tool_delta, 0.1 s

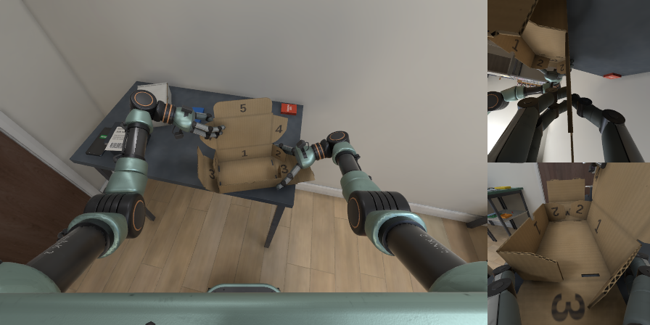R 108 639 427, -92 37 -14, -15 0 99, 126, tips 0 -83 141, 12 84 140, -12 83 141. L -81 510 493, 89 45 6, -12 10 99, 0, tips 0 9 144, 12 -6 146, -12 -4 146. Base. Head 0 55. Camera 1444, 0 82 57, 100 0 0

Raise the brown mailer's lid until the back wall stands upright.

R500499501501500500500t500502501i500497502m500501499 L499499501500500500500t500473484i500521489m500522488 B500500500 E500500
